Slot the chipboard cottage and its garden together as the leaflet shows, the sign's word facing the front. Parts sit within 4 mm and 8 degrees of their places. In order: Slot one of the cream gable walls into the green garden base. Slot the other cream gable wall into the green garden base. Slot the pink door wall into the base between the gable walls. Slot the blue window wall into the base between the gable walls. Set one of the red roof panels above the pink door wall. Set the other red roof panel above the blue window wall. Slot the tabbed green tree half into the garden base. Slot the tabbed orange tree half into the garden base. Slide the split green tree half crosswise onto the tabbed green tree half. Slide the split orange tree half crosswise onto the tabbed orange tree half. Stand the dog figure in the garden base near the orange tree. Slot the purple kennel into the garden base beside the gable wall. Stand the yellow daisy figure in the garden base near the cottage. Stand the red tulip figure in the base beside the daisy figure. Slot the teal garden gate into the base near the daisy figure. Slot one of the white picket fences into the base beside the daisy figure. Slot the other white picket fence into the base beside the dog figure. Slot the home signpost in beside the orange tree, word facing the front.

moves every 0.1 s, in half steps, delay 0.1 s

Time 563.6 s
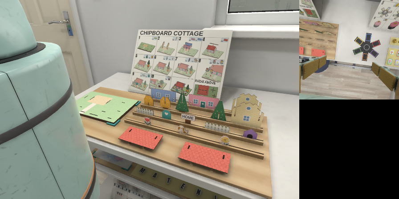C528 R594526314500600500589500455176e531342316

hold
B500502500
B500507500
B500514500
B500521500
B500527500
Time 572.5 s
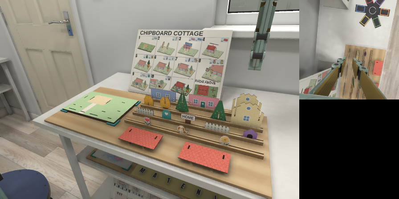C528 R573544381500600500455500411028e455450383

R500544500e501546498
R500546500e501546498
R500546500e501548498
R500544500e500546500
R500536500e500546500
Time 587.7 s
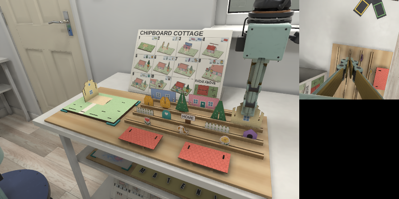C528 R568575367500600500455500411002e453463375

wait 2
R500488500
R498472499
R490446498500498500500
R477430497500494500500
R452428501500484500500
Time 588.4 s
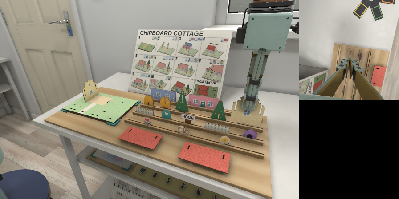C528 R567569367501600500455501410002e452458375

R430442505499476502500
R415456511499470502500
R404466520498464504500
R399474528500462504500
R398480535499464506500
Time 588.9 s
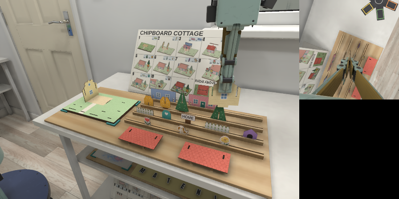C528 R549555369503600500477501403002e437428377

R397484537499464506500
R400488540499464506500
R400492540499462506500
R403494543499462506500
R402496545499464506500
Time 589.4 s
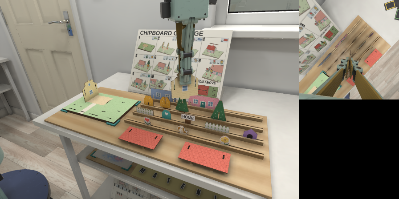C528 R519552380503600499515499401002e419404382

R403496548500464504500
R403498548502462505500
R404498550502462505500
R407502549499464506500
R404502550499464506500
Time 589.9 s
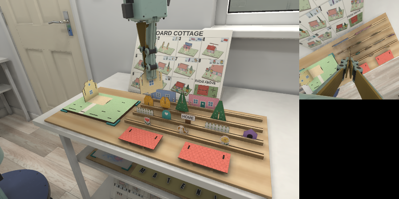C528 R496551391503600500545499411002e404390389

R406504551500464504500
R407506554500462504500
R407510554500462504500
R407514554500464504500
R410524553502464505500
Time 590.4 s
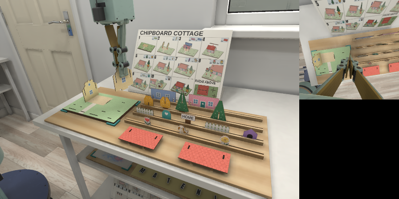C528 R468553406502600498575497433002e391380397

R413534552502464505500
R430550542502472505500
R451562527503482503500
R477560514503490503500
R491544505
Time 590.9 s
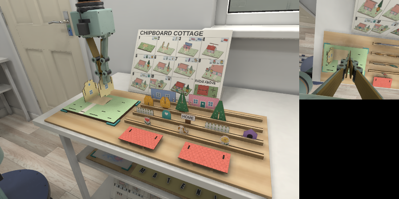C528 R450563417501600498588498453002e388379405

R499522502
R500510500
hold
hold
hold
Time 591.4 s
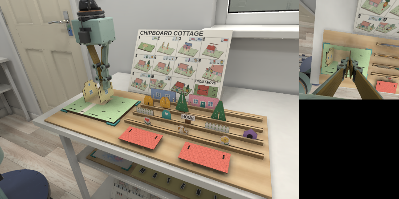C528 R449570417500600500589500455002e392382406

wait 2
R499510502
R499516502
R502514501
R500506500
R501502498
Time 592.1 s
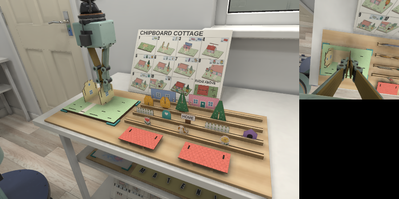C528 R449572418500600500589500455002e394383406

R501502498
R500504500
R499508502
R499510502
R500508500
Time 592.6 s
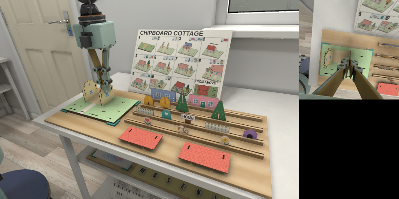C528 R449573418500600500589500455002e395384407

hold
hold
R500502500500500500510
R500502500500500500503
R500500500
R500488500
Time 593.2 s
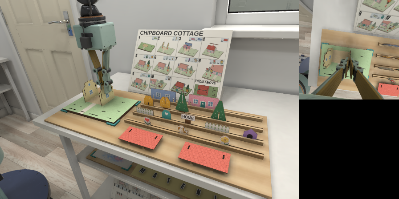C528 R449574418500600500589500455012e396385407

R500470500
R500444500
R500422500500502500520
R503410499500510500500
R512414498500520500500
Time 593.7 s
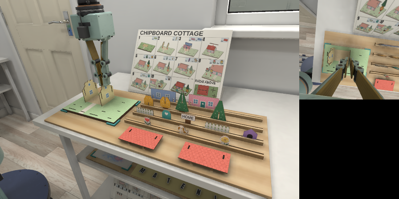C528 R449563418501600500589499454008e387378405

R533438494499528502500
R554466491499532502500
R573494488501534503500
R578506486499536502500
R582514487500538500500
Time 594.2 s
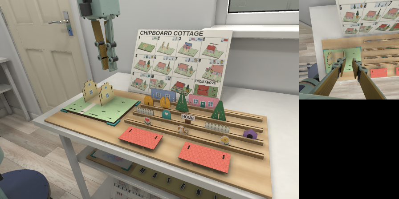C528 R457549416500600500577499436028e383375402

R582518487501538498500
R581520485499538497500
R580522486499536497500
R580522486500536496500
R579522484500536496500
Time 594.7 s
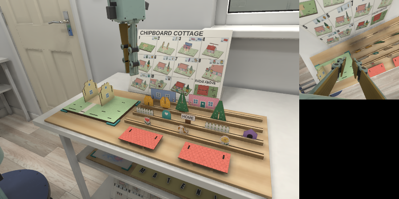C528 R480553412498600500548501412028e399386401

R579522484500538496500
R581522485500538496500
R581520485500536496500
R579522484500536496500
R580522482500536496500
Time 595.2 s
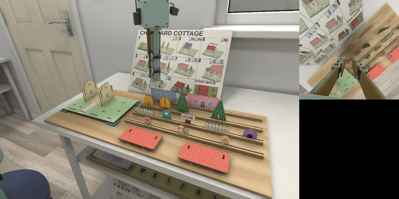C528 R499558408498600500518500402028e413398398

R580522482500538496500
R580522482500538496500
R578520481500536496500
R578520481500536496500
R579520479500536496500
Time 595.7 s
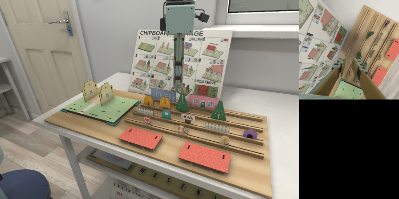C528 R522564403498600500481500402028e426413396

R577522477500534496500
R570522478500528496500
R553522483500516496500
R532518487500506496500
R514510493
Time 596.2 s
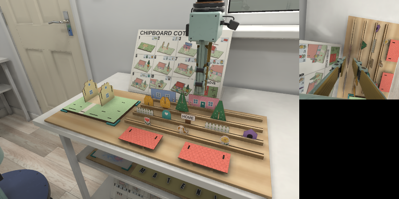C528 R540569398498600501455500410028e438429393

hold
hold
R500498500499500497500
hold
hold
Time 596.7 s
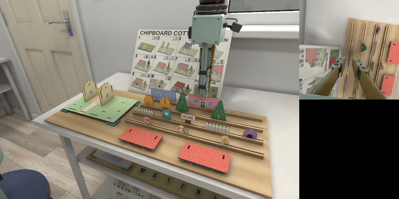C528 R542570397500600500455500411028e438430392

hold
R500512500
R500526500
R500542500
R500546500
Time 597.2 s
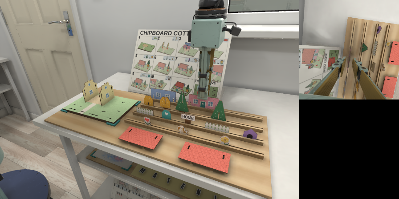C528 R542573397500600500455500411028e439431392

R500536500
R500524500
R500510500
hold
hold
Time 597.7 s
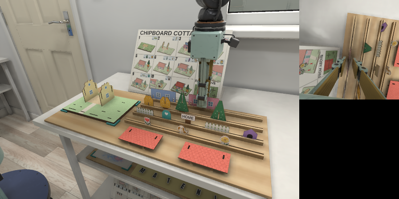C528 R542581397500600500455500411028e441435392

R500498500500500500472
hold
hold
hold
hold
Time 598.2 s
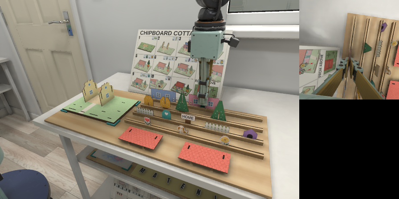C528 R542581397500600500455500411002e441435392

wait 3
R500486500
R497470501
R485446504
R466432507
R439426511
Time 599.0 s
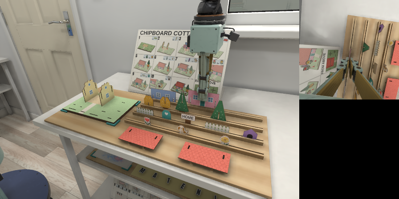C528 R541575397501600500455501411002e439431392

R416436512
R404450511
R398458509
R394466509
R392470508
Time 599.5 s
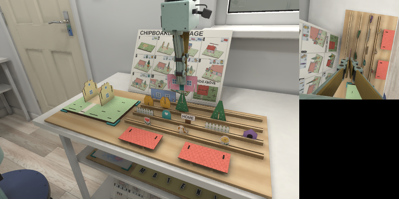C528 R520560400503600500455502411002e421407394

R393474506
R391476506
R391478506
R392480504
R392482504
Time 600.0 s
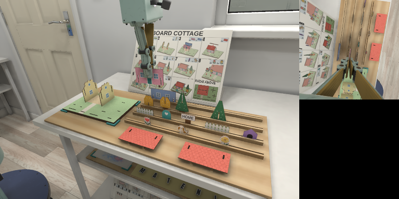C528 R494553401503600500455502411002e402388394

R391484506
R389486509
R390490512
R389492515
R391498521
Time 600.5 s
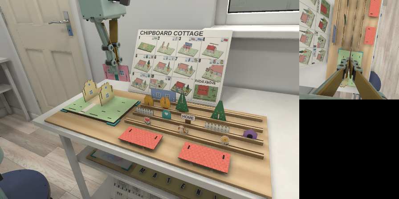C528 R462549403503600500455501411002e383375395

R398510530
R409522539
R432542543
R459556541
R484554528
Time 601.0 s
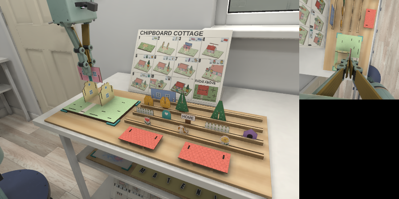C528 R437553412502600499455500411002e373369400

R494538513
R499518502
hold
R500500500
hold
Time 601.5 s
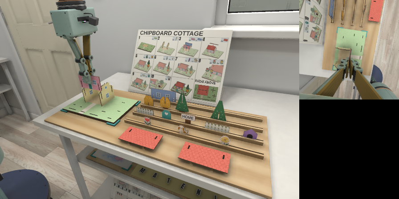C528 R435561415500600500455500411002e379373403

hold
hold
hold
R500510500495500502500
R500520500489500506500
R502528501
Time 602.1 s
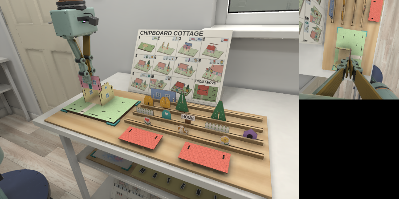C528 R435561415500600500455500411002e380374404

R500530500
R500528500
R500524500
R500516500
R500510500
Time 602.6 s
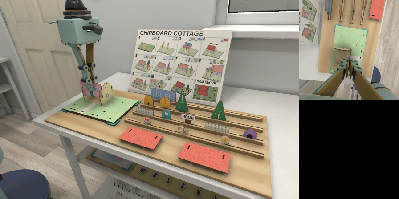C528 R435569415497600495455494411002e387379407

hold
hold
hold
R501500503
hold
R501502503
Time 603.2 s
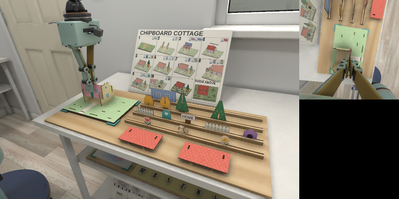C528 R435571416497600495455495411002e388379408

R502504501
R500508500
R500506500
hold
hold
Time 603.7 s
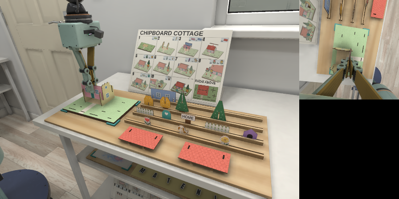C528 R435572416497600495455495411002e389380408

hold
R498506499505500498500
R499514497509500495500
R500522496509500495500
R501526498
R498526499503500499500
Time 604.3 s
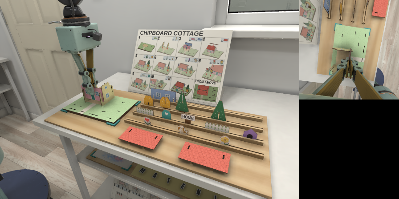C528 R435574415500600500455500411002e391381406

R500520500
R500510500
hold
hold
hold
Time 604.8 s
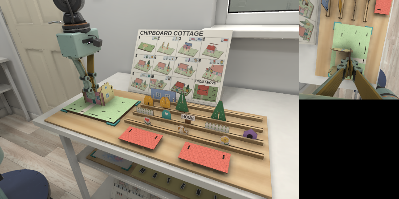C528 R435578415500600501455501411002e394383406

R500502500500500500510
R500502500500500500503
R500494500
R500480500
R500458500
R500434500
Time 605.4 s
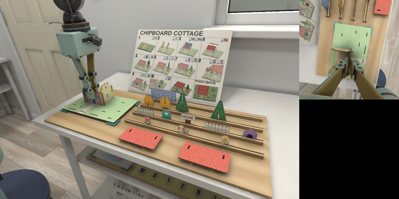C528 R435578415500600501455501411008e393382406

R511420500500500500520
R527418503
R555436504499500502500
R579460503
R599488503
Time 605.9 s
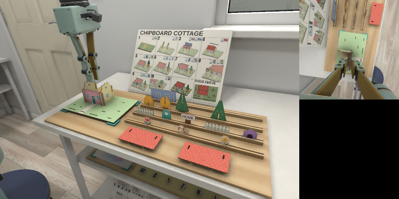C528 R439559416501600501455501411015e379373403

R606506502
R608516501
R607524500
R605528499499500497500
R605532499
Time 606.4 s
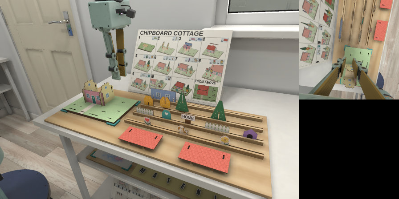C528 R465558416499600501455500411028e394383403

R605534499
R603534498
R599534497
R593532496
R573526497
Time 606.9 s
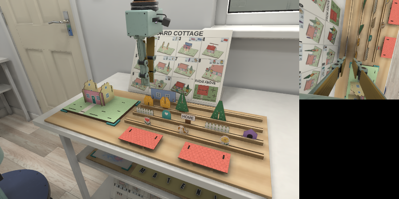C528 R495566416498600500455499411028e413399403

R551518498
R527510498
R512506498
hold
hold
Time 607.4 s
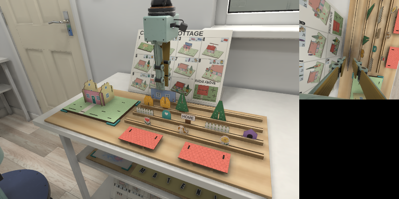C528 R507570415499600500455499411028e421407403

hold
hold
hold
hold
R500512500
R500526500
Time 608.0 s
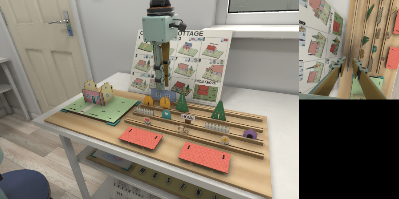C528 R507570415500600500455500411028e420406403

R500542500
R500546500
R500538500
R500524500
hold
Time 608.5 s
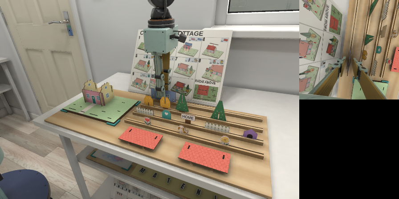C528 R507580415500600500455500411028e424412404

R500504500
hold
R500500500500500500472
hold
hold
